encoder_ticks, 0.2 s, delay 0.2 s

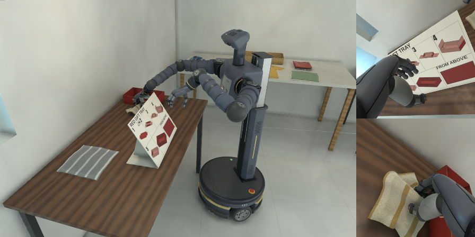R joints 84 43 -98 79 48 -70 86, 674 -326 827, 2 -2 -100, 79 -61 3, 16, tips 16 34 123, 21 64 125, 4 66 125, -13 63 122, -27 64 109. L joints 97 55 -73 128 70 -84 60, 480 156 1055, 10 -2 -99, -97 23 -10, 52, tips 15 -13 124, 21 -80 125, 4 -80 126, -13 -81 122, -27 -83 110. Torso joints 620. Base. Camera 753 1405 1703, -19 -85 -50, -97 22 -1
3002,2535,929,2945,2598,1252,3022,16,16,34,123,21,64,125,4,66,125,-13,63,122,-27,64,109,3152,2673,1216,3508,2844,1094,2732,52,15,-13,124,21,-80,125,4,-80,126,-13,-81,122,-27,-83,110,620,0,0,2048

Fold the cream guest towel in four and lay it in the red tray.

3036,2545,952,2956,2634,1216,2979,1,16,41,122,21,60,124,4,63,124,-13,61,121,-27,63,109,3152,2673,1216,3509,2844,1094,2732,52,15,-13,124,21,-80,125,4,-80,126,-13,-81,122,-27,-83,110,621,0,0,2048
